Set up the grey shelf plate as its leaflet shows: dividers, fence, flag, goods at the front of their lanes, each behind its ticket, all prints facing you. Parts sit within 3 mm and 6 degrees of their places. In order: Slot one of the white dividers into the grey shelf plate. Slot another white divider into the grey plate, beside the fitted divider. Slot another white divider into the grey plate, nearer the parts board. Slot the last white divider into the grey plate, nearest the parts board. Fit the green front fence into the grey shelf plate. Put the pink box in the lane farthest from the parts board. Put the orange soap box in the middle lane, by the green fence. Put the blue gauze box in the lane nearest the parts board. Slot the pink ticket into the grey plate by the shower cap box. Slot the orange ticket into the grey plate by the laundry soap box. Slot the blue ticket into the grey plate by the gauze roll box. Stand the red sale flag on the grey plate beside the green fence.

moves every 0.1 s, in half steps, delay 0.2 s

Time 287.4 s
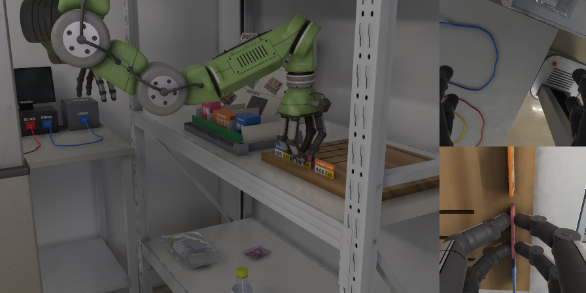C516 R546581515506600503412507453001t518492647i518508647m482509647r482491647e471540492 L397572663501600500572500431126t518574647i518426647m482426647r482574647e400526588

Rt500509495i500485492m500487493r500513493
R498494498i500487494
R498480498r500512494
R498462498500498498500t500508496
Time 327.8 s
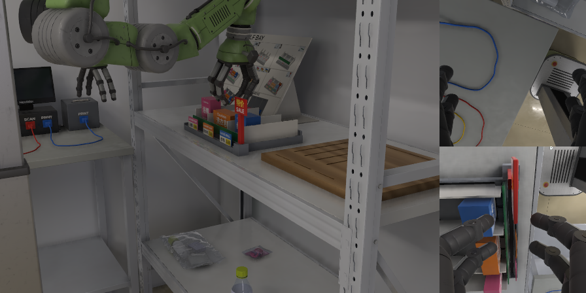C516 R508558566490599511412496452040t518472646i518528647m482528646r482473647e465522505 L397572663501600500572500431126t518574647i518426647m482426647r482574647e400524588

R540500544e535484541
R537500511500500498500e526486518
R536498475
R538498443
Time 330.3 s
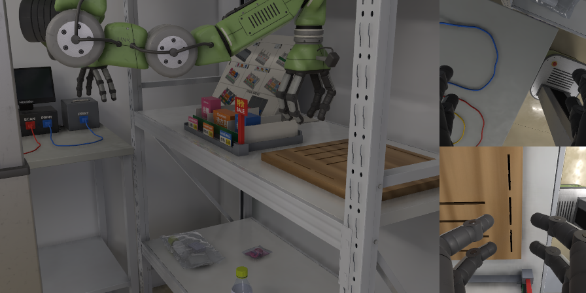C516 R546558512500600501412500452040t518472646i518528647m482528646r482472647e476522493 L397572663501600500572500431126t518574647i518426647m482426647r482574647e400524588

Rt500483500i500518500m500518500r500482500
Rt500483500i500518500m500518500r500482500
Rt500483500i500518500m500518500r500482500
Rt500483500i500518500m500518500r500482500
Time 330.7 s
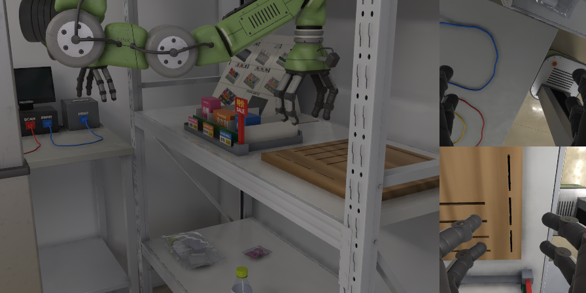C516 R546558512500600501412500452072t518456647i518543647m482543647r482457647e476522493 L397572663501600500572500431126t518574647i518426647m482426647r482574647e400524588

Rt500485500i500518499m500518499r500482499
Rt500489500i500514499m500514499r500486499
Rt500494500
Rt500496500
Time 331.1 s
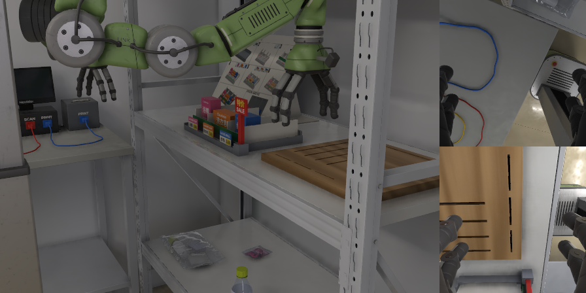C516 R546558512500600501412500452117t518434647i518566647m482566647r482434647e476522493 L397572663501600500572500431126t518574647i518426647m482426647r482574647e400524588

hold
hold
hold
hold
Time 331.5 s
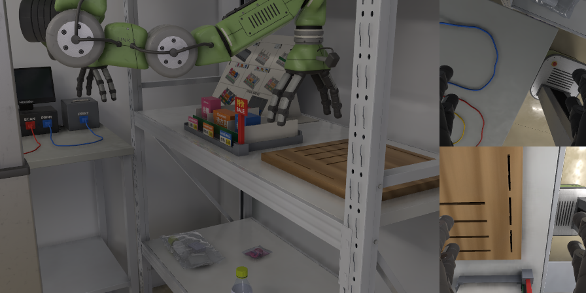C516 R546558512500600501412500452126t518426647i518574646m482575646r482426646e476522493 L397572663501600500572500431126t518574647i518426647m482426647r482574647e400524588

hold
hold
hold
hold
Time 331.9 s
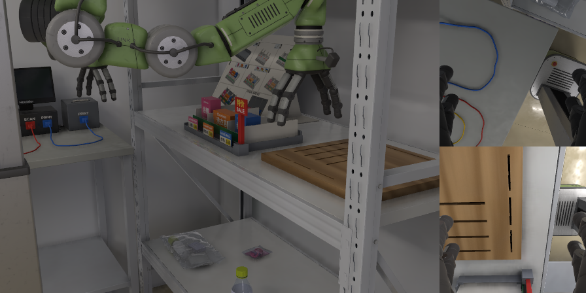C516 R546558512500600501412500452126t518426647i518574646m482575646r482426646e476522493 L397572663501600500572500431126t518574647i518426647m482426647r482574647e400524588

hold
hold
hold
hold
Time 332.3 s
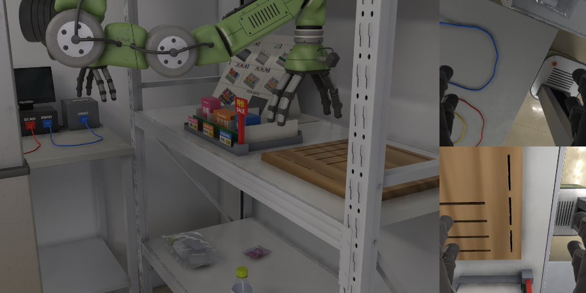C516 R546558512500600501412500452126t518426647i518574646m482575646r482426646e476522493 L397572663501600500572500431126t518574647i518426647m482426647r482574647e400524588

done
